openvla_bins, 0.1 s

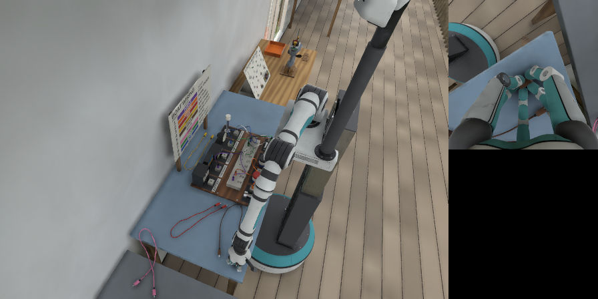R 66 546 1359, -4 66 75, -96 -24 15, 13, tips 0 -9 146, 20 -9 147, 9 14 146, -11 15 146, -14 -6 147. Base. Camera 2196, 4 -65 -76

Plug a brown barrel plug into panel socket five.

128 128 128 128 128 128 22 128 128 128 129 128 127 128 128 128 128 128 128 128 128 128 128 128 128
